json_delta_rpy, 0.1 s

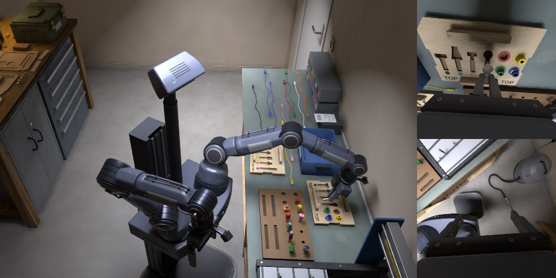R 312 -318 358, 0 0 -100, 0 -100 0, 110. L 567 370 71, -28 -15 -95, 47 -88 0, 11. Base. Camera 686 -892 1426, -39 64 -66, 85 52 0

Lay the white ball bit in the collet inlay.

{"left": {"position": {"x": 1.0, "y": 0.1, "z": -5.1}, "grip": 0.07}}
